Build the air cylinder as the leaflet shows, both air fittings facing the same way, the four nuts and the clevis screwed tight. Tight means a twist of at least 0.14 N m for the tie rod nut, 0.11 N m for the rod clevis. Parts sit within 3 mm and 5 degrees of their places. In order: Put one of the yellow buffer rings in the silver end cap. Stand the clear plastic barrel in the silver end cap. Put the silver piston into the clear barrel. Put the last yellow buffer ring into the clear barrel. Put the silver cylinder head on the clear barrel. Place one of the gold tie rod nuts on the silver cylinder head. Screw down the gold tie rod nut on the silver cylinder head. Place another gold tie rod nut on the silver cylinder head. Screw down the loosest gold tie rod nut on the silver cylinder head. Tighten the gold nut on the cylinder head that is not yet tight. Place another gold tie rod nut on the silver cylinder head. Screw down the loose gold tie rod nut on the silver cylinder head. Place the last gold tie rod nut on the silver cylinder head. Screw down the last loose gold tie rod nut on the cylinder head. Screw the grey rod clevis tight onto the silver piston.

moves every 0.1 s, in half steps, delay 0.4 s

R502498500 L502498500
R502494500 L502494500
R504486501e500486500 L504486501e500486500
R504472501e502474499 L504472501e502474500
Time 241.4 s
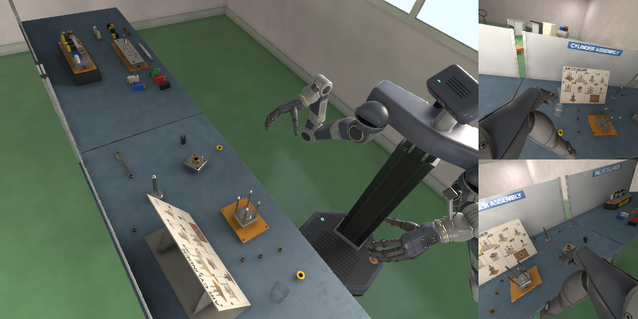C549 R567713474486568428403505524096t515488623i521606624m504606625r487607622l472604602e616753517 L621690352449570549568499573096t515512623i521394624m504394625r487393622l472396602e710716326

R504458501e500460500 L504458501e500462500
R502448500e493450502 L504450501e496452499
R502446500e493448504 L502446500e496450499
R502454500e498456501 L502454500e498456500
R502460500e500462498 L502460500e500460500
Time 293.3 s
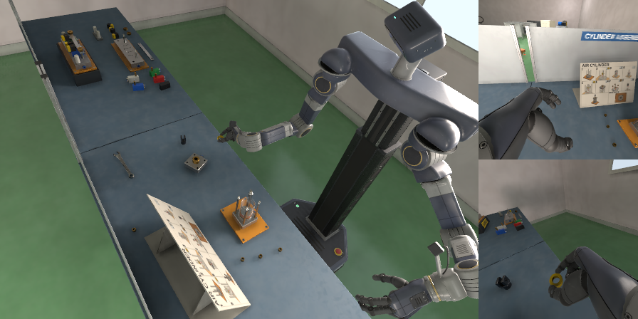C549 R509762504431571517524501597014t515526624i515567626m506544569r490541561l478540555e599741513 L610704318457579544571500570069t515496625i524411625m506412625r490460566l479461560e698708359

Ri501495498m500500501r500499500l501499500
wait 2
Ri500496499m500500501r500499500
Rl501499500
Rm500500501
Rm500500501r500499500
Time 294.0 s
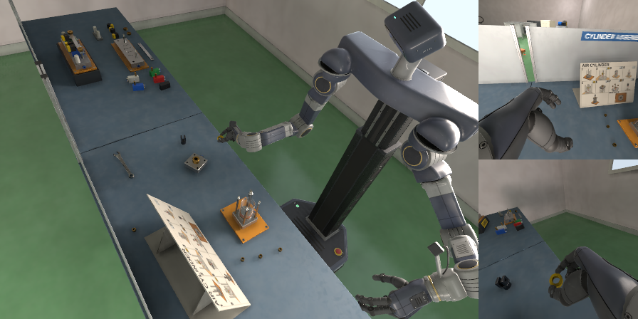C549 R509762504431571517524501597014t515526624i515567625m506544569r490541561l479539555e599741513 L610705318457579544571500570069t515496625i524411625m506412625r490460566l479461560e698708359

hold
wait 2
R509462480500490500500m500496506r499499497l500500499
R516426457500478500500
R518414449500474500500m499497507
R518412451500474500500m499497507e478496501
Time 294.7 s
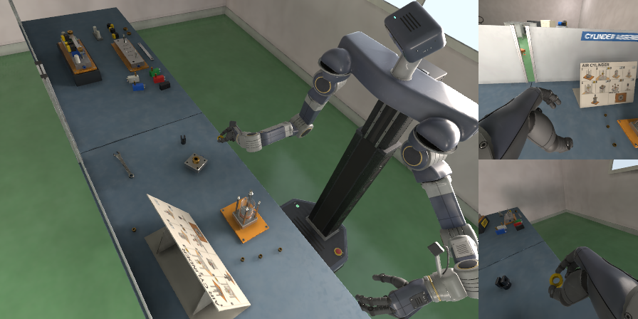C549 R509762504431571516524501597014t515526624i515567625m506544571r491539561l480538555e599741513 L610705318457579544571500570069t515496625i524411625m506412625r490460566l479461560e698708359

R516412451500472500500m500497507e470496497
R516416451500472500500m500498507e464496490
R518418447500472500500e459494482
R519420443500470500500e455494476
R521432435500464500500e461494472
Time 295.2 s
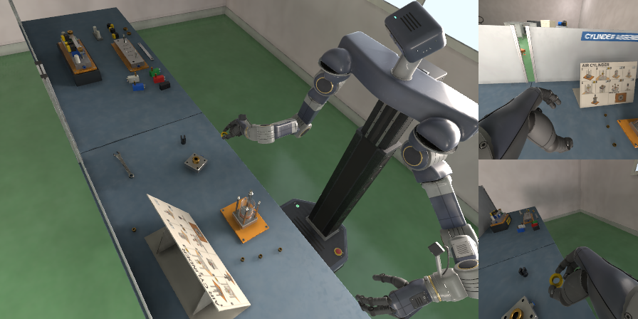C549 R513742492429571502504501600012t515526624i515567625m506538580r490538559l479538554e597741513 L610704318457579544571500570069t515496625i524411625m506412625r490460566l479461560e698708359

R523448425500460502500e475498467
R526464417500456502500e493500466
R526478411500452500500e497500474
R526490409500452500500e497498486
R526498409500452502500e496498492
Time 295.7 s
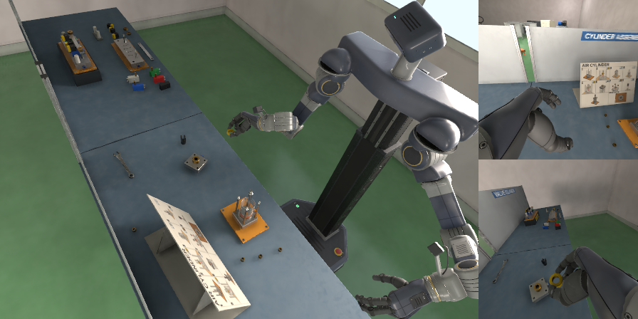C549 R518721474432571481473501596011t515526624i515567625m506537585r490538559l479538554e586740508 L610705318457579544571500570069t515496625i524411625m506412625r490460566l479461560e698708359

R526502407500450500500e496500496
R526504407498450500500e494498496
R526506407498450500500e492498496
R526510407498452500500e488498495
R526512409500452500500
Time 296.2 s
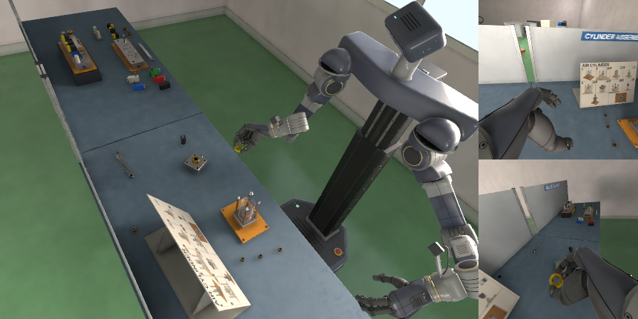C549 R526718447447571454434499575011t515526624i515567625m506537585r490538559l479538554e584739502 L610705318457579544571500570069t515496625i524411625m506412625r490460566l479461560e698708359

R524514413500454500500
R519522427498460500500
R514526447498470500500
R507518472498484500500
R502508494
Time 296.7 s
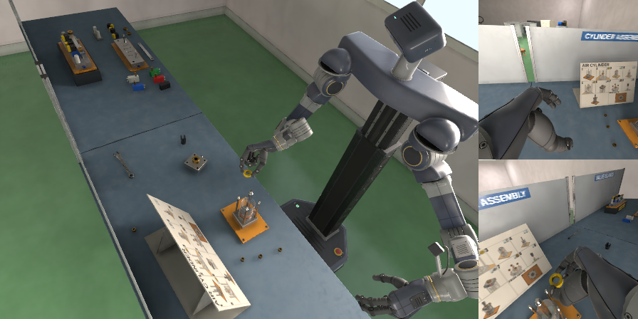C549 R534720420473572436408500538011t515526624i515567625m506537585r490538559l479538554e581738500 L610705318457579544571500570069t515496625i524411625m506412625r490460566l479461560e698708359

hold
R500500504
hold
hold
Rm500499508
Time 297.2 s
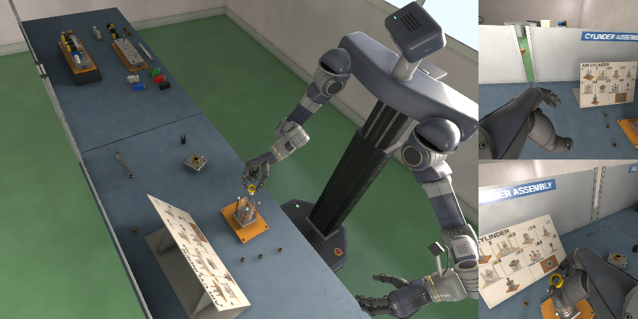C549 R537725410485571431402500521011t515526624i515567625m506537585r490538559l479538554e581738500 L610705318457579544571500570069t515496625i524411625m506412625r490460566l479461560e698708359

hold
Rm500499508
Rm500500508
Rm500500507
hold
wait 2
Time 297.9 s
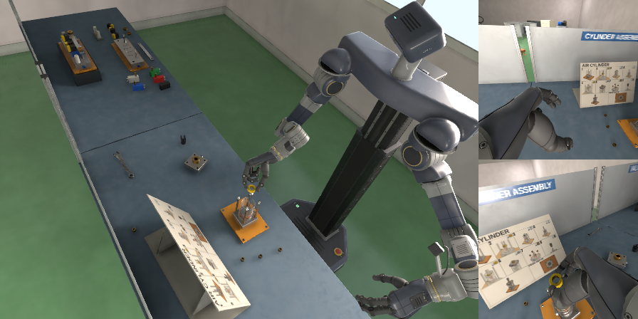C549 R537725410485571431402500521010t515526624i515567625m506535593r490538559l479538554e581739500 L610705318457579544571500570069t515496625i524411625m506412625r490460566l479461560e698708359

hold
R502514502
R502530502500498500500
R502546504
R500558504
R500566504
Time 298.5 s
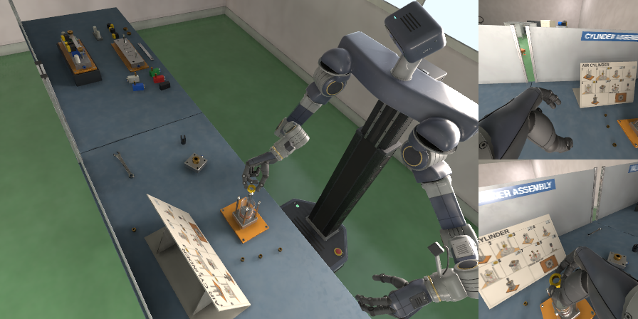C549 R537725410485571431402500521010t515526624i515567625m506535600r490538559l479538554e581739500 L610705318457579544571500570069t515496625i524411625m506412625r490460566l479461560e698708359

R502564504
R502546502
R500526502
R500516504
R502516504r500499500
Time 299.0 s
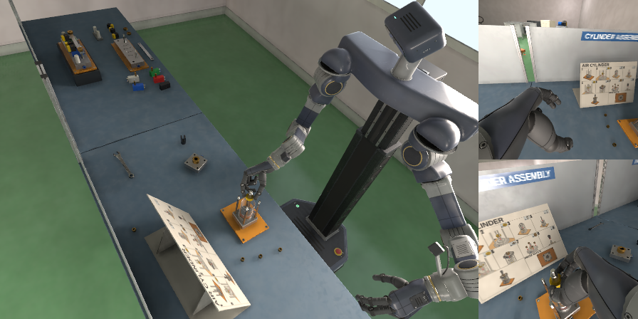C549 R537740410486571431402500520010t515526624i515567625m506535600r490538559l479538554e595742504 L610705318457579544571500570069t515496625i524411625m506412625r490460566l479461560e698708359

hold
R500502500r501498500
hold
hold
Rr500501500
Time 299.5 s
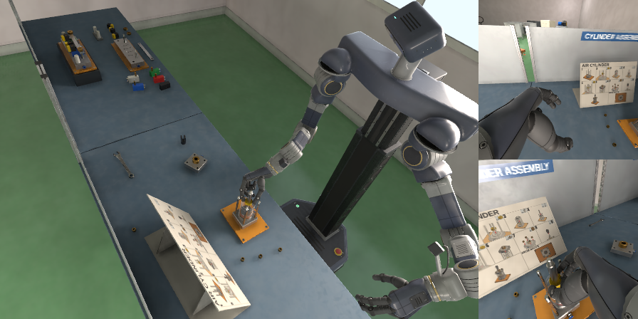C549 R537747410486571431402500520010t515526624i515567625m506535600r490538559l479538554e604743505 L610704318457579544571500570069t515496625i524411625m506412625r490460566l479461560e697708359

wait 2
Rt499496500i498510499r499501501
Rt499494500i498515499r498501501
Rt498492501i498515499
Rt499498500i499508500r498500501
Rt500502500i499506501r499500501
Rt501504500i499504502r500499500
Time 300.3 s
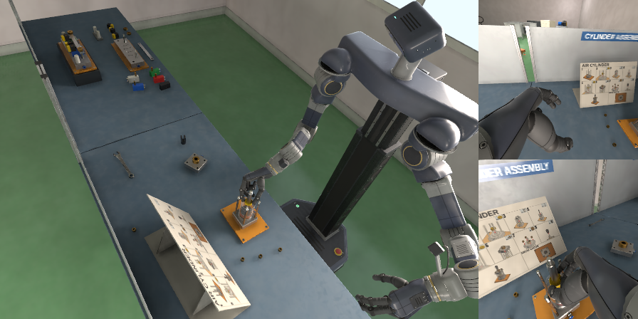C549 R537747410486571431402500520011t515526624i515568625m506535600r491538558l479538554e604743505 L610704318457579544571500570069t515496625i524411625m506412625r490460566l479461560e697708359

Ri500500502r502499500
Rt501502500i500498502r503498499
Ri500496501
Rt500499500i500495500r502499499
Ri501496498r500501499
Ri501499498r498502500
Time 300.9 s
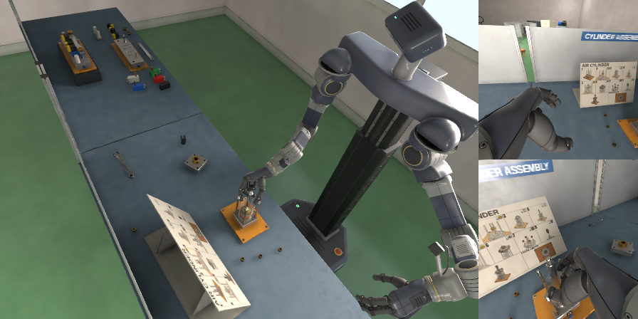C549 R537747410486571431402500520016t514524624i514575626m506535600r490538559l478538554e604743505 L610704318457579544571500570069t515496625i524411625m506412625r490460566l479461560e697708359

R502494500i500502499r496503501
R500468500i499503500r496503502
R500440502i499504500r496502503e434494497
R500426502i499505500r499500501
R500426504i503502501r501498500
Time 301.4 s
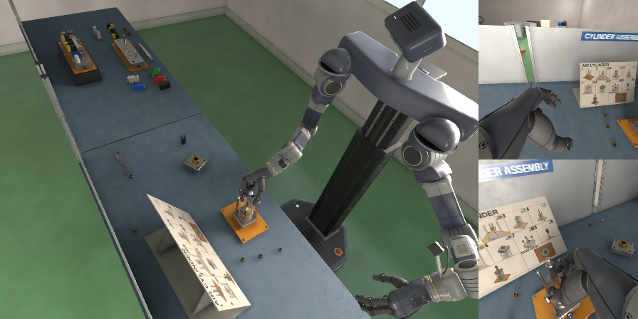C549 R537747410486571431402500520014t515524624i515570625m506535600r491538557l479538554e604743505 L610704318457579544571500570069t515496625i524411625m506412625r490460566l479461560e697708359

R502426502i505500501r502498499
R502430502i506498500
R502456502r501499499l501500500
hold
R500498502i501500500
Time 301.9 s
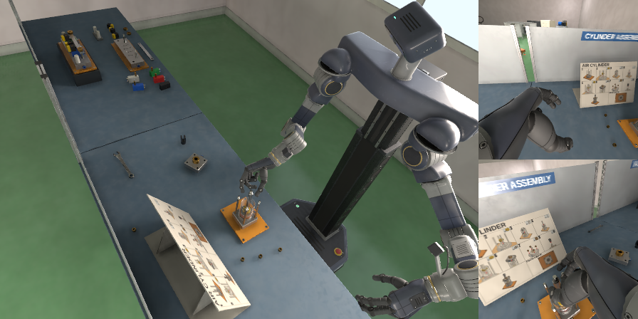C549 R537731410486571431402500520017t514524624i515576625m506535600r489539560l478538554e589741503 L610705318457579544571500570069t515496625i524411625m506412625r490460566l479461560e698708359

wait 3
Rt500496500i497502500m500502488r500501503l501500502
Ri496503500m500504481l500500502
Rt501488500i496511500m500506481r500502506l500501504
Rt500482500i497518500m500505488
Rt501479500i499521500m500503494l500501503
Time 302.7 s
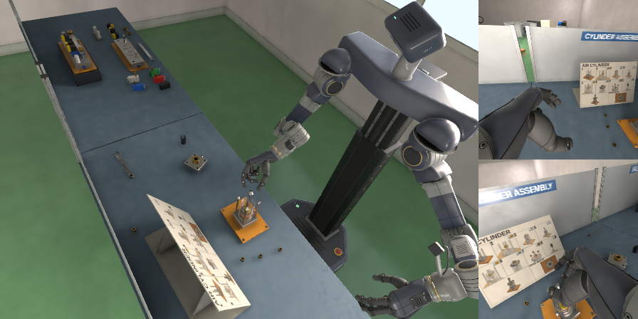C549 R537723410486571431402500520016t514524624i521574625m506535600r490537559l479538554e579738500 L610705318457579544571500570069t515496625i524411625m506412625r490460566l479461560e698708359

Rt500477499i499521498m500502497
Rm500502498r500501501
Rt500489498
Rm500501499
R498500506500498500500t500506501i499493502
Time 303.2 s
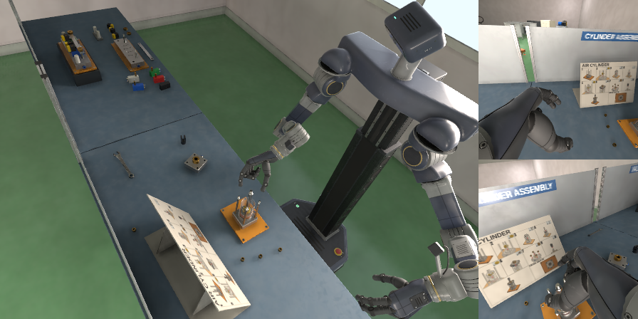C549 R537723410486571431402500520046t515506625i516592626m506542577r490539565l479539558e579738500 L610705318457579544571500570069t515496625i524411625m506412625r490460566l479461560e698708359

R475514531508482498500t500515501i500482502
R447530560516462499500t500516501e526506549
R435536575518454499500t500512500i500488500e520502553
R435536575518452501500t500511500i500490500e500494546
R437536573518452503500t500513500i500489500e482488543
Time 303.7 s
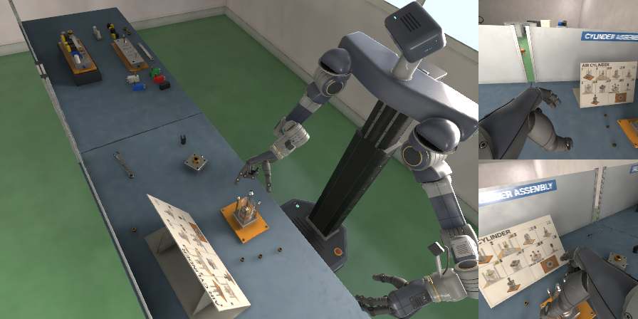C549 R537723410486571431402500519069t515490623i515604624m506544575r490540566l478539559e580738500 L610705318457579544571500570069t515496625i524411625m506412625r490460566l479461560e698708359

R437536571518452505500t501515499i501488499m500500499r500500499l501500499e466482543
R439536571518452507500t500501500i500499500r500500501l501500500e458474544
R441536571518450509500t500499500i500498500r500500501
R441536573516450511500t501520496i502478495m500500498r500500499l500500499
R441536571516452511500t500501500i500499500m500500501r499500500l500500501
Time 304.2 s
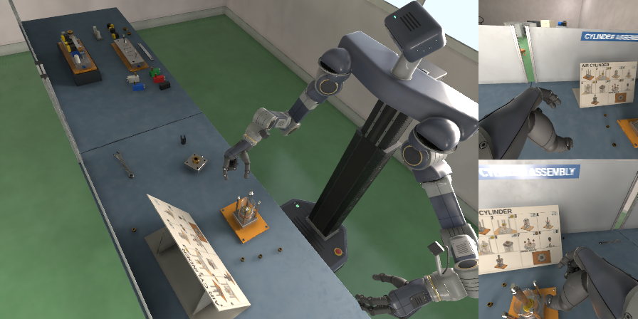C549 R521733428512582444402500479036t515511625i515581626m506544575r490540566l478539559e582738513 L610704318457579544571500570069t515496625i524411625m506412625r490460566l479461560e698708359

R441536571515452513500t500499500m500500501r499500500
R441536569513452515500i498513502r500500501l500500501
R441538569511452517500
R443538570511452517500
R445538570509454516500t500499500
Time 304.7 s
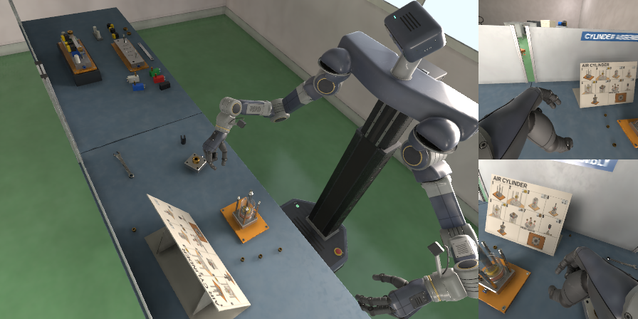C549 R505744448526591467422500438011t516528623i517563623m506544573r490540565l479539559e570729523 L610704318457579544571500570069t515496625i524411625m506412625r490460566l479461560e698708359

R447540568507456516500
R460546552505464514500
R474548537503476512500
R487534519502488508500
R498512508502496502500
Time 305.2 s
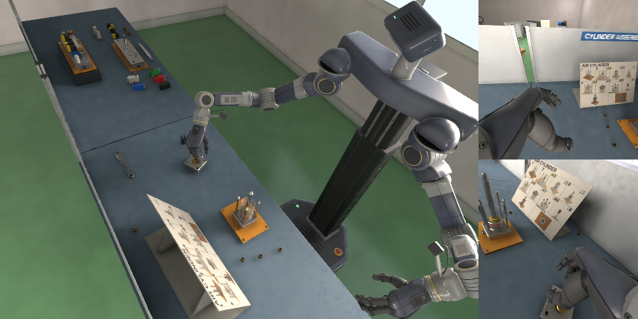C549 R488755468523597489457500410027t515518624i515576625m506544574r490540566l479539560e556717526 L610704318457579544571500570069t515496625i524411625m506412625r490460566l479461560e698708359

hold
R502500502
hold
hold
hold
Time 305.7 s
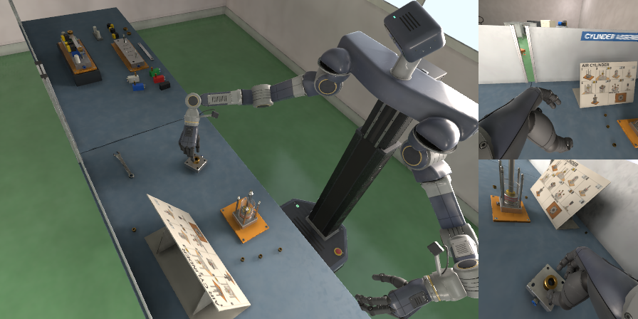C549 R481764477517598495475500403028t515517624i515576625m506544574r490540566l479539560e550712523 L610704318457579544571500570069t515496625i524411625m506412625r490460566l479461560e698708359

R502498500
hold
R504498498
hold
R502498500
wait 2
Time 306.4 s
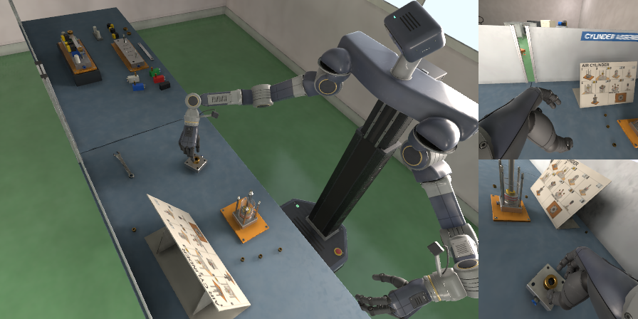C549 R481764477517598496475500403028t515517624i515576625m506544574r490540566l479539560e550712523 L610704318457579544571500570069t515496625i524411625m506412625r490460566l479461560e698708359

R502514500
R502528500500498502500e498500496
R504528500
R502520502
R502512500
hold
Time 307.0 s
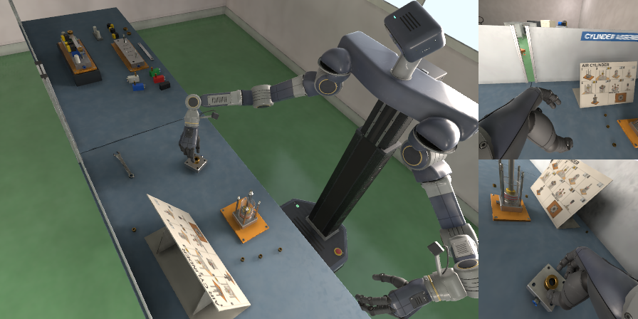C549 R481766476517598496476500403028t515517624i515576625m506544574r490540566l479539560e550712523 L610704318457579544571500570069t515496625i524411625m506412625r490460566l479461560e698708359

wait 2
R502500502t500505500i500495500
hold
R502502502i500495500
Rt500504500i500495500
R502502500i500495500
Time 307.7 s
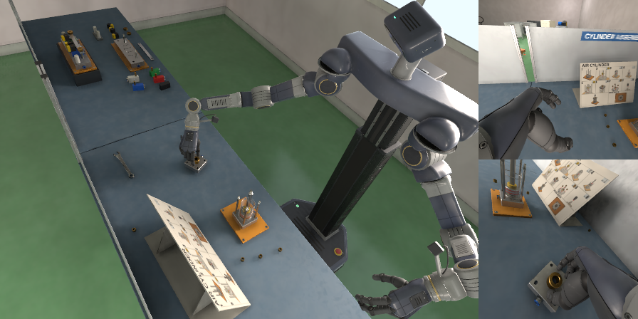C549 R482770476517599496476500403028t515517624i515576625m506544574r490540566l479539560e550713522 L610704318457579544571500570069t515496625i524411625m506412625r490460566l479461560e698708359

Rt500503500i500495500
Rt500504500i500495500
Rt500499500i500494500
Rt500506499i501492498m500500499r500500499l500500499
R502500502t501515496i502485495m500500497r500500497l500500497
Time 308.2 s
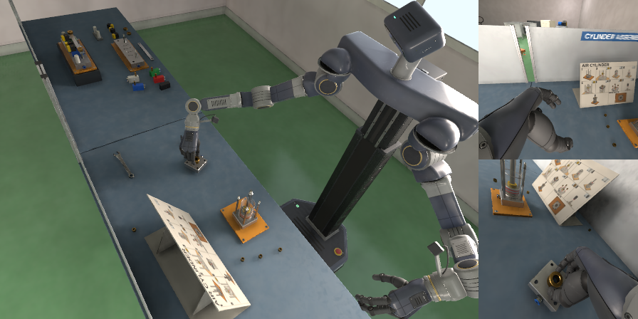C549 R482771476517599496476500403018t515523624i515569626m506544574r490540566l479539560e550713522 L610704318457579544571500570069t515496625i524411625m506412625r490460566l479461560e698708359

Rt502522493i503480492l501500497
Rm500500497r500500497
Rt501522494i503479493m500500497r500500497l501501497
Rt501521494m500500497
Rm500500497r500500497
Rm500500497r500500497l500500498
hold
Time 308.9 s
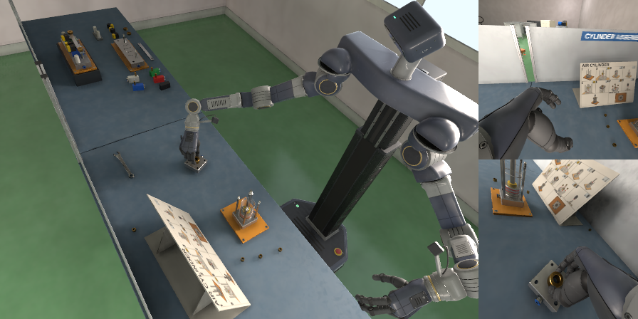C549 R482771476517599496476500403014t515526624i515566625m506544571r490540563l479539557e550713522 L610704318457579544571500570069t515496625i524411625m506412625r490460566l479461560e698708359

R502494500m500500497r500501497l500500498
R502466500
R506434496m500500497l500501498
R517410483500504500500
R529402469500506500500m500501498r499501499e509498522
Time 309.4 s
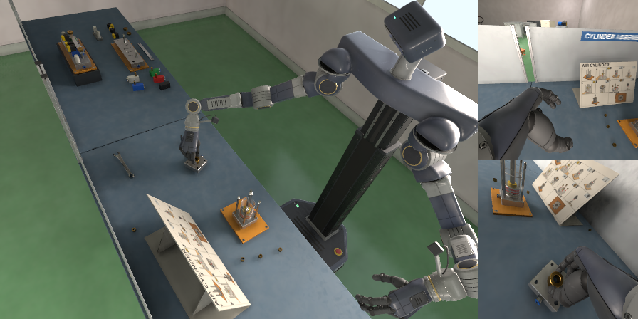C549 R482771476517599496476500403014t515526624i515566625m506544567r490540559l479540553e550713522 L610704318457579544571500570069t515496625i524411625m506412625r490460566l479461560e698708359

R534400461498508500500e505496518
R534402459500508500500e499492512
R534404459500508500500t503521494r500502499l500501500e494488506
R536404460500508498500e488484501
R538406458498508498500e484482497
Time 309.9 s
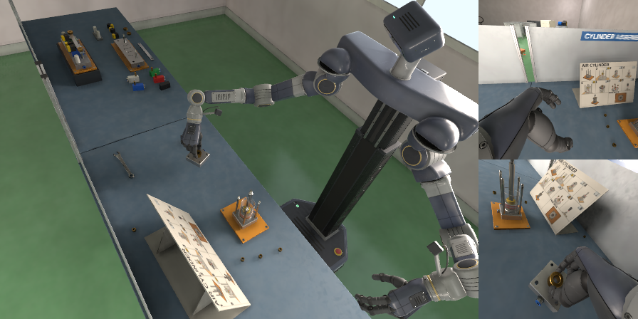C549 R485755473516599496474500403014t514526624i515566625m506544563r490541557l478541551e552713526 L610704318457579544571500570069t515496625i524411625m506412625r490460566l479461560e698708359

R542412452498508500500e484484493
R551426442500510500500e484486489
R557442434500514500500e487492483
R563460427500514498500e489500475
R568476421498514498500e491504470
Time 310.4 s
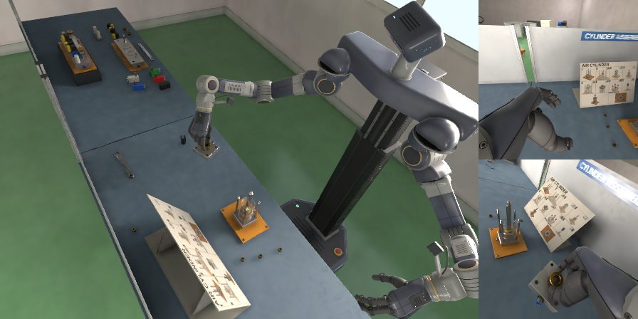C549 R494729461516599494466500406015t515526624i515566625m506545562r490543556l478542551e551710528 L610705318457579544571500570069t515496625i524411625m506412625r490460566l479461560e698708359

R568486419498516500500e491506466
R570490419500516500500e490504462
R570490421500516500500e486500453
R568490421498516500500e484496449
R565492425498516500500e482492445
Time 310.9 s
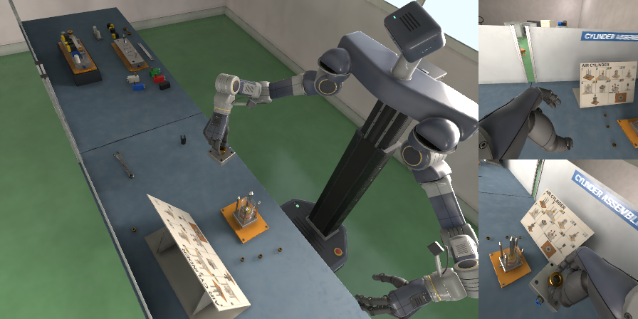C549 R509716442515599492455500411015t515526624i515566625m506545562r490543556l478542551e548709523 L610704318457579544571500570069t515496625i524411625m506412625r490460566l479461560e698708359

R561494429500514500500e485490441
R551504440500512500500e492496448
R540512456498510500500e498502462
R523508479
R508500496
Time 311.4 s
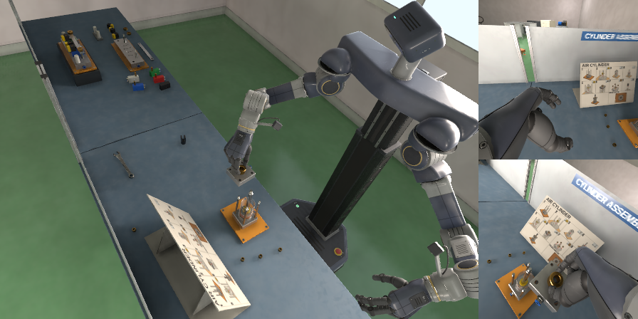C549 R528714420514599490442500418015t515526624i515566625m506545562r490543556l478542551e544709510 L610705318457579544571500570069t515496625i524411625m506412625r490460566l479461560e698708359

hold
hold
hold
hold
hold
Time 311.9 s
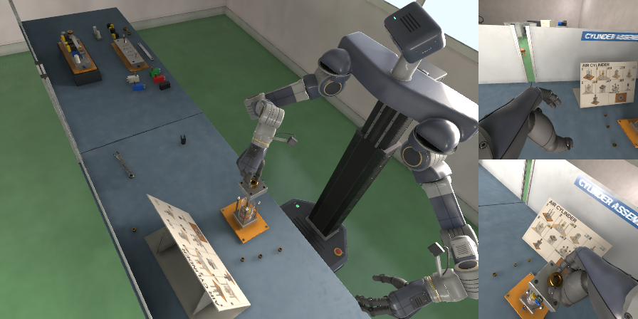C549 R536716409513598489437499423015t515526624i515566625m506545562r490543556l478542551e543709502 L610705318457579544571500570069t515496625i524411625m506412625r490460566l479461560e698708359

hold
R500496504
R500496506
hold
hold
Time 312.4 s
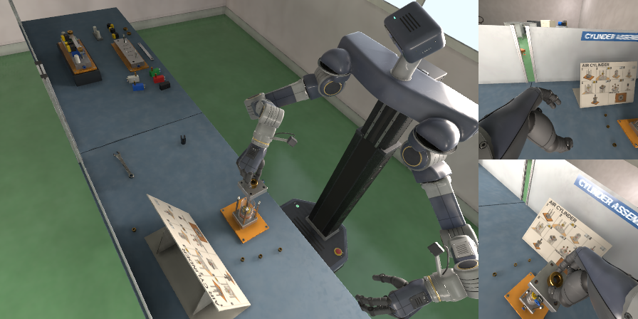C549 R536717409513598488437499423015t515526624i515566625m506545562r490543556l478542551e543709502 L610705318457579544571500570069t515496625i524411625m506412625r490460566l479461560e698708359

hold
R502506500502500498500
R502520500502502498500
R502534502
R502546504
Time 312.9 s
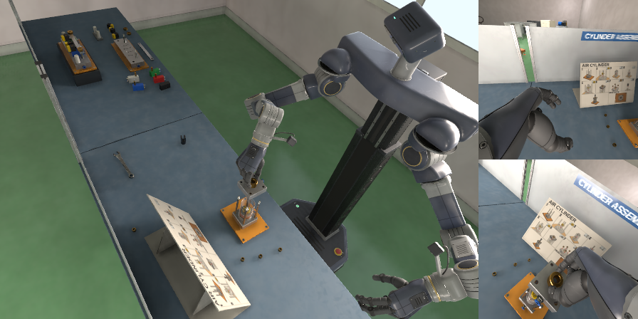C549 R536717409513598488437499423015t515526624i515566625m506545562r490543556l478542551e543709502 L610705318457579544571500570069t515496625i524411625m506412625r490460566l479461560e698708359

R502552504
R502552504
R500540502
R502530502e512510509
R502532504
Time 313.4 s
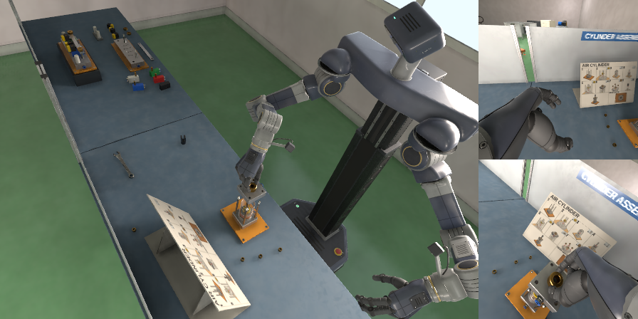C549 R536724409514598489436501423015t515526624i515566625m506545562r490543556l478542551e546713503 L610705318457579544571500570069t515496625i524411625m506412625r490460566l479461560e698708359

R500536504
R502530502
R500516502
R500506504
hold
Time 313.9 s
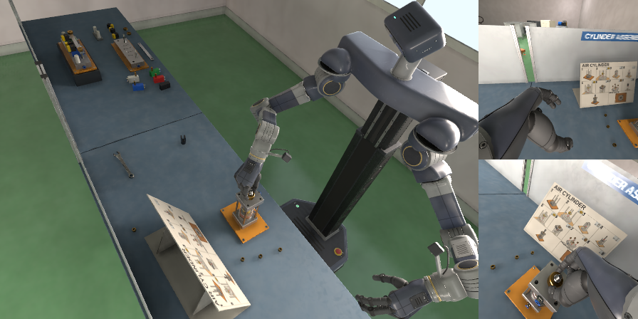C549 R536736409514598489436501423015t515526624i515566625m506545562r490543556l478542551e552719507 L610705318457579544571500570069t515496625i524411625m506412625r490460566l479461560e698708359

hold
hold
hold
R502500502t501511498i502489497
R502498502t500501500i500499500
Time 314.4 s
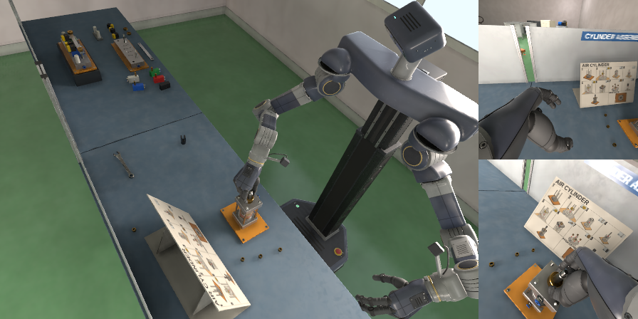C549 R536741409514598489436500423015t515525624i515566625m506545562r490543556l478542551e554722507 L610705318457579544571500570069t515496625i524411625m506412625r490460566l479461560e698708359

Rt500499500i500502500
Rt500498500i500503500
Rt500497500i500503500
Rt500492500i500509500m500499503r500499502l500499501
Rt500494500i500507500m500499507r500500504l501498505
Rt500496500m500499509r500499504l500499503
Rm500499507r500497504l501498506
R500476504m500500505r500497504
R500442504r500499504
R502422502r500501503l500500502e461460482
